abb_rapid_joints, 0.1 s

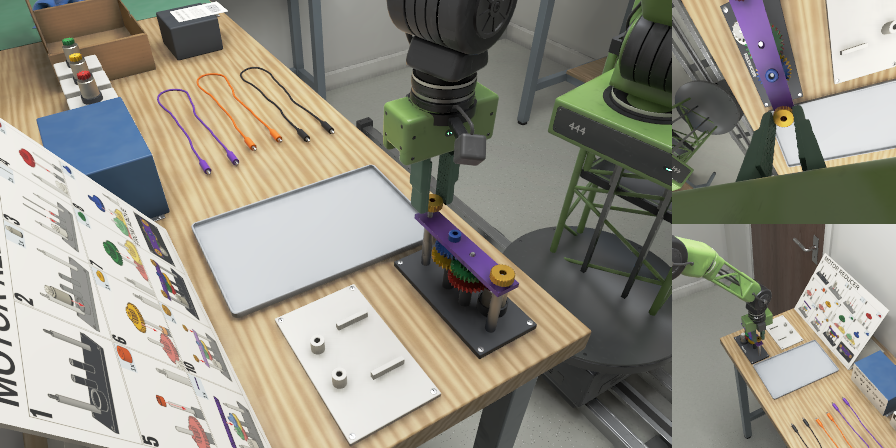R joints -5 26 116 0 37 -74, 722 60 103, 1 0 -100, 98 -19 1, 23. Torso joints 552. Camera 1102 401 514, -44 -62 -66, -80 60 -4
MoveAbsJ [-5.2,26.1,116.3,0.2,37.2,-73.8], vmax, fine, tool0;
g_MoveTo 23.2;
Set_torso [552.0];

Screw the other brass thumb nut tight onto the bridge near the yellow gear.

MoveAbsJ [-5.2,26.4,116.5,0.2,36.8,-73.8], vmax, fine, tool0;
g_MoveTo 0.0;
